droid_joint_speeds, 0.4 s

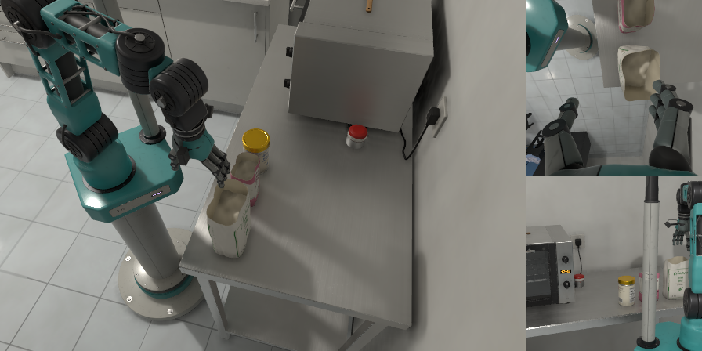R joints -28 9 96 1 75 -17, 372 189 1184, 1 0 -100, 71 71 1, 97, tips 0 -57 122, 19 56 123, 0 55 123, -19 55 123. Camera 837 69 1795, -51 31 -81, 51 86 1

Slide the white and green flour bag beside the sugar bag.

[0.00, 0.00, 0.00, 0.00, 0.00, 0.00, 0.00, 0.000, -0.006, -0.001, 0.000, 0.011, 0.001, 0.000, 0.012, 0.001, 0.000, 0.011, 0.001]
